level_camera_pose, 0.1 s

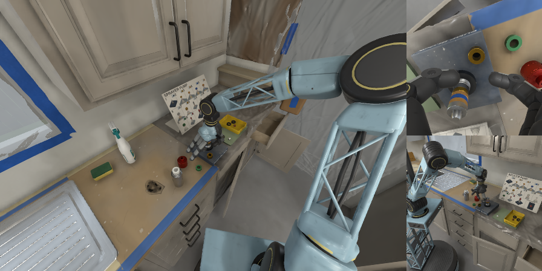R 36 620 542, 0 100 0, -88 0 -48, 41, tips 0 -33 158, 30 124 157, 0 31 161, -30 118 163. Base. Head 10 44. Camera 1640, 0 70 72, 100 0 0
R509655385500600500412500452041t500500500i500500500m500500500r500500500 B500500500 E500500

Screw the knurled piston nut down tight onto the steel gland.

R509659382500600500421500439041i500500501r500506494
